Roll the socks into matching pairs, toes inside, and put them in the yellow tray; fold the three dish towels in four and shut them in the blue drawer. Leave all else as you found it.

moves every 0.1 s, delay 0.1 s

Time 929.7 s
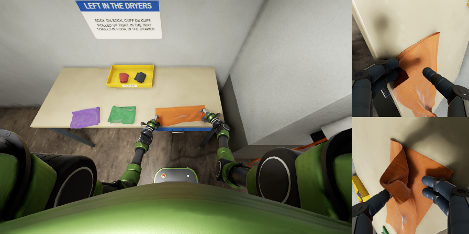C563 R556730376468573560535568436042t500469645i512528647m488529647e561653262 L465730361520573565522432570042t500531646i512472647m488471647e446653240 E500563

Rt500501500 Lt500499500
R500499499 L500499499
R500498499
hold
L499498499
R501499498
R502499498 L498498498
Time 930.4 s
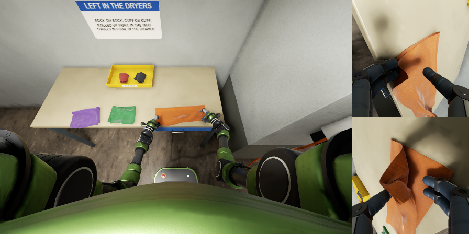C563 R556730376468573560535568436043t500470645i512529647m488530647e561653262 L465730361520573565522432570042t500530646i512471647m488471647e446653240 E500563

R503498497
R503498496 L498499497
R503498495 L498499497
R503499494 L498499496
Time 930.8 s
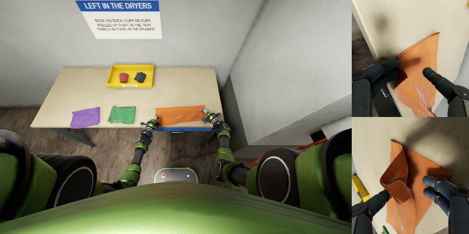C563 R557729375468573560535568436043t500470645i512529647m488530647e561653261 L464729361520573565522432570042t500530646i512471647m488471647e446653240 E500563

R503499494 L498498496
R503498493 L498498495
R503498492 L498498495
R503498491 L498499494
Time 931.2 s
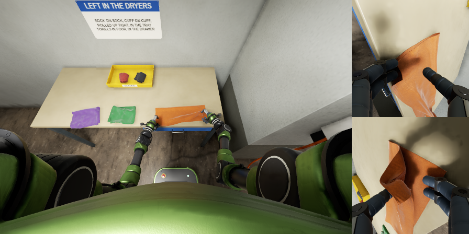C563 R558729373468573560535568436043t500470645i512529647m488530647e560653260 L464729360520573565522432570042t500530646i512471647m488471647e446653239 E500563

R503499490 L498499494
R503499489 L498499493
R503498487 L498498492
R503498486 L498498492
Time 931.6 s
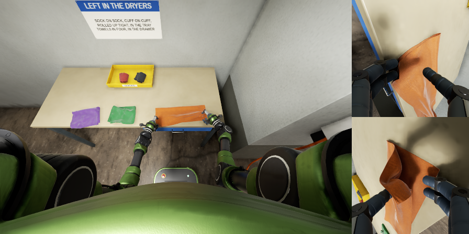C563 R559729371468573560535568436043t500470645i512529647m488530647e560653257 L463729358520573565522432570042t500530646i512471647m488471647e446653237 E500563

R503498486 L498499491
R503498485 L497499490
R503499484 L497499490
R503499486 L498499491
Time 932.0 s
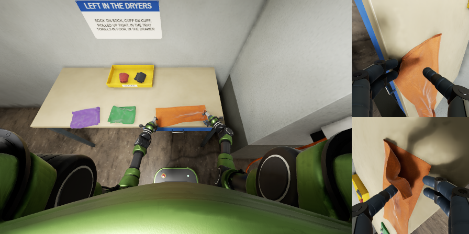C563 R560729367468573560535568436043t500470645i512529647m488530647e559654254 L463729356520573565522432570042t500530646i512471647m488471647e446653235 E500563

hold
hold
R500499498
hold
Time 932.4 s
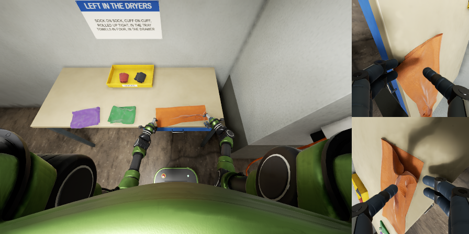C563 R561729364468573560535568436043t500470645i512529647m488530647e558654251 L462728354520573565522432570042t500530646i512471647m488471647e446652233 E500563

hold
hold
R501497499499497499500t500504500i500495500m500495500 L500498499499503501500t500497500i500503500m500503500
R502495500498495498500t500505500m500494500 L500496498498506503500t500494499m500505499
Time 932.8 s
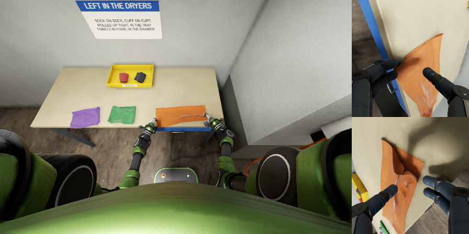C563 R561728363468573560535568436042t500470645i512529647m488530647e558654251 L462728354520573565522432570042t500530646i512471647m488471647e446652233 E500563

R503492501497492496500i500494500 L500495498497510505500t500498500m500503500
R504491502497489494500t500505500i500495500m500495500 L500494498496513507500t500494498i500504499m500505498
R505490501496486492500t500502499i500498499m500498499 L500494498494516509500t500501500i500501500m500499500
R505489502495485491500t500509498i500492498m500492498 L500495498493518510500m500499500
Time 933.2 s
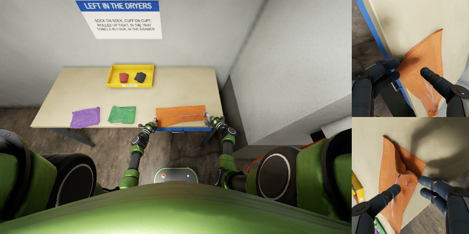C563 R562726364466576555543565437030t500476645i512523647m488523647e558654252 L462727354523576560532436569032t500525645i512475646m488476646e447652233 E500563

R505490502494484491500t500502499i500497499m500497499 L499496497492520511500
R505490502494484491500t500508498i500493498m500493498 L499496497492520511500
R504492502494483491500t500498501i500502501m500502501 L499497497492520511500
R503493503494483491500i500503501 L500498498492520511500
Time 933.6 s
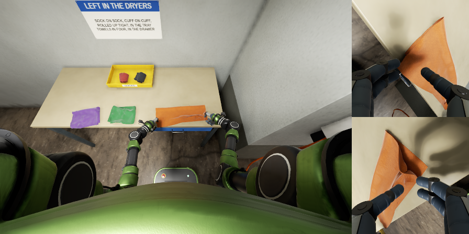C563 R563724364465582544560556443019t500482644i512517645m488518645e560653257 L463726353525583549553445565035t500527645i512474646m488474646e448653236 E500563

R502495503494483491500t500496502 L501498499492520510500
R502495503495483491500 L501498500492520510500
R501497503495483491500 L501499500492520510500
R500498503495484491500 L501499500492520511500
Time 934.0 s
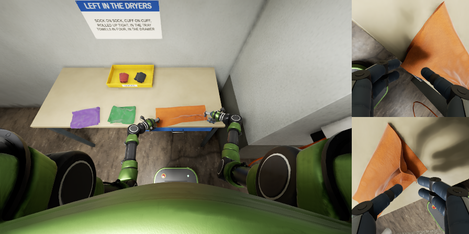C563 R564722365466588533574547452025t500478645i512521646m488521646e563652263 L463726352525590537571457555035t500527645i512474646m488474646e448653241 E500563

R499499504494484491500 L502500500492520511500
R499499504494484491500 L503501500492520511500
R499499505494483491500 L504501501492520510500
R498500504495483490500 L504503501492520510500
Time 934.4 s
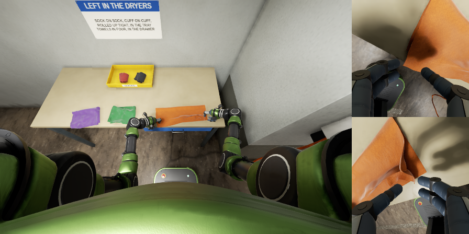C563 R564722366470593522586536463026t500478645i512521646m488521646e565651270 L464726352520595524586471541035t500527645i512474646m488474646e447654248 E500563

R498501504495483490500 L504503502492521510500
R497502505495483491500 L505503503493521510500
R497503505494483491500 L505504503493521510500
R496504505494484491500 L506505503493520510500
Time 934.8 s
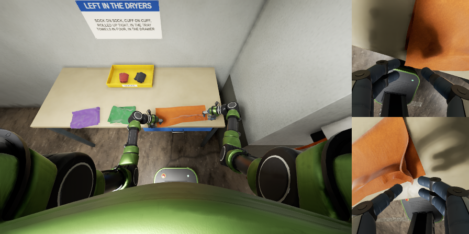C563 R563723368477597512594525478026t500478645i512521646m488521646e567649277 L465727353514598513596483523035t500527645i512474646m488474646e446653257 E500563

R496504505495484491500 L506506503493519510500
R496505504495485492500 L506506503493518510500
R496504503496487493500 L505505502494515508500
R497504502497490494500 L504504501495512506500
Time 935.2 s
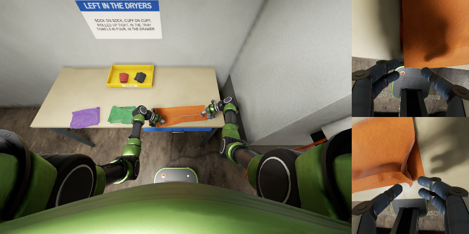C563 R563725369485599503599516493026t500478645i512521646m488521646e567645285 L467729354505600503600495504035t500527645i512474646m488474646e446652266 E500563

R498502501498494496500 L502502500497508504500
L501500500
R499499500
hold
